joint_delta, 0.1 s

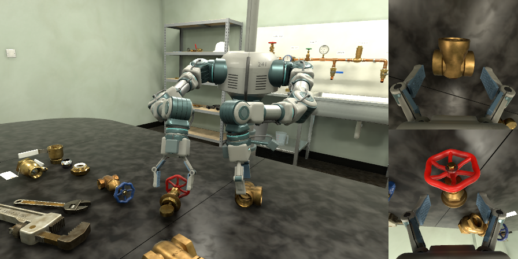R joints 69 19 -53 64 -135 82 32, 705 -161 63, 36 4 -93, -2 100 3, 82. L joints 76 -2 -65 48 -130 102 127, 621 31 53, 1 19 -98, 99 -10 -1, 96. Torso joints 284. Base. Camera 1324 38 396, -94 -22 -25, -23 97 3

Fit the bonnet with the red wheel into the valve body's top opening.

R495483492452494462484500 L489501494492496484496500 B500500500
